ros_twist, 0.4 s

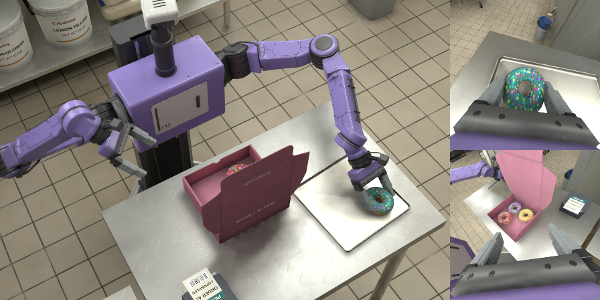R 360 -215 1173, 51 59 -63, 76 -65 1, 94. L 698 364 927, 74 8 -67, 10 -100 -1, 75. Base. Camera 1240 -462 2440, -51 28 -81, 51 86 -2

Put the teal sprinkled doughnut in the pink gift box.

right_twist: {linear: {x: 0.000, y: 0.000, z: 0.000}, angular: {x: 0.00, y: 0.00, z: 0.00}}
right_gripper: {position: 0.094}
left_twist: {linear: {x: -0.106, y: -0.078, z: 0.127}, angular: {x: 0.03, y: 0.12, z: -0.14}}
left_gripper: {position: 0.075}
cmd_vel: {linear: {x: 0.000, y: 0.000}, angular: {z: 0.000}}
